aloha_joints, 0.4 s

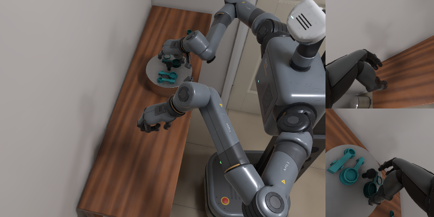R joints 26 73 -39 142 29 -106 73, 465 -281 104, -7 -34 -94, 95 -32 5, 60, tips 16 -5 124, 28 98 125, 6 45 64, -14 42 57. L joints 69 81 -47 135 72 -86 71, 519 165 256, 0 2 -100, -100 -1 0, 47, tips 17 -15 123, 26 -78 124, 6 -78 124, -13 -41 66. Torso joints 646. Base. Camera 492 737 1209, 1 -56 -83, -100 -1 0
[1.213, 1.419, -0.823, 2.354, 1.252, -1.496, 1.232, 0.49, 0.017, -0.015, 0.123, 0.026, -0.078, 0.124, 0.006, -0.078, 0.124, -0.013, -0.041, 0.066, 0.460, 1.268, -0.674, 2.482, 0.504, -1.853, 1.267, 0.62, 0.016, -0.005, 0.124, 0.028, 0.098, 0.125, 0.006, 0.045, 0.064, -0.014, 0.042, 0.057, 0.646, 0.000, 0.000, 0.000]

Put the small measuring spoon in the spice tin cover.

[1.211, 1.418, -0.825, 2.356, 1.248, -1.494, 1.234, 0.49, 0.017, -0.015, 0.123, 0.026, -0.078, 0.124, 0.006, -0.078, 0.124, -0.013, -0.041, 0.066, 0.130, 0.974, -0.181, 2.511, 0.371, -1.982, 0.929, 0.73, 0.017, -0.012, 0.122, 0.029, 0.104, 0.124, 0.006, 0.044, 0.075, -0.013, 0.040, 0.066, 0.647, 0.000, 0.000, 0.000]
